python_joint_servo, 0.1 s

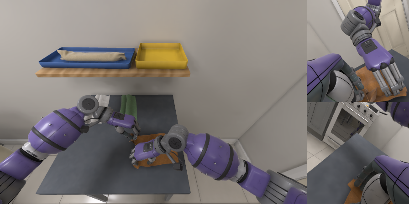R joints 53 29 -60 108 62 -59 -36, 346 45 18, -1 12 -99, -2 99 12, 34, tips 15 22 124, 21 71 125, 4 71 125, -13 72 122. L joints 55 39 -37 95 94 -75 -57, 427 92 87, -14 -24 -96, -4 97 -24, 0, tips 16 -42 123, 21 -56 125, 5 -55 125, -13 -52 122. Torso joints 436. Base. Head 0 45. Camera 166 0 561, 71 0 -70, 0 -100 0
right.servo_j([0.919, 0.512, -1.041, 1.885, 1.090, -1.027, -0.628])
right.gripper.move(0.034)
right.move_thumb(0.015, 0.022, 0.124)
right.move_index(0.021, 0.071, 0.125)
right.move_middle(0.004, 0.071, 0.125)
right.move_ring(-0.013, 0.072, 0.122)
left.servo_j([0.954, 0.674, -0.638, 1.666, 1.642, -1.316, -0.997])
left.gripper.move(0.000)
left.move_thumb(0.016, -0.042, 0.123)
left.move_index(0.021, -0.056, 0.125)
left.move_middle(0.005, -0.055, 0.125)
left.move_ring(-0.013, -0.052, 0.122)
torso.move(0.436)
base.move(0.000, 0.000, 0.000)
head.move(-0.001, 0.780)

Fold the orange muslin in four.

right.servo_j([0.921, 0.501, -1.048, 1.883, 1.061, -1.039, -0.600])
right.gripper.move(0.047)
right.move_thumb(0.015, 0.012, 0.124)
right.move_index(0.021, 0.075, 0.125)
right.move_middle(0.004, 0.075, 0.125)
right.move_ring(-0.013, 0.075, 0.122)
left.move_thumb(0.017, -0.054, 0.118)
left.move_index(0.021, -0.048, 0.122)
left.move_middle(0.005, -0.052, 0.123)
